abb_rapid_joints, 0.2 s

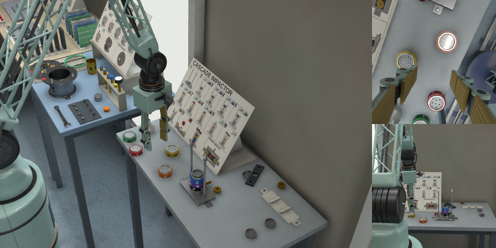R joints 0 29 133 -4 18 -101, 574 -5 959, 0 -2 -100, -97 -26 0, 70. Torso joints 152. Camera 6 -1200 2047, 40 68 -61, 86 -51 0
MoveAbsJ [-0.2,28.6,132.8,-3.7,18.5,-101.4], vmax, fine, tool0;
g_MoveTo 69.9;
Set_torso [151.8];

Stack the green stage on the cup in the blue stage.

MoveAbsJ [-5.1,29.3,133.7,-0.2,17.0,-99.8], vmax, fine, tool0;
